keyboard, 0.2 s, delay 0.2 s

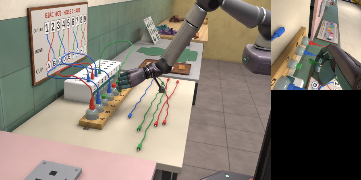R -55 440 1198, -87 42 24, -30 -8 -95, 2, tips 19 35 105, 19 58 107, 7 45 63, -10 43 55, -22 42 50. Base. Camera 566, 2 35 94, 100 -6 0

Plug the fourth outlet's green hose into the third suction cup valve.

> a15 f2 w4 i2 q1 j1 x2 thumb 1 4 -3 index 1 -4 -3
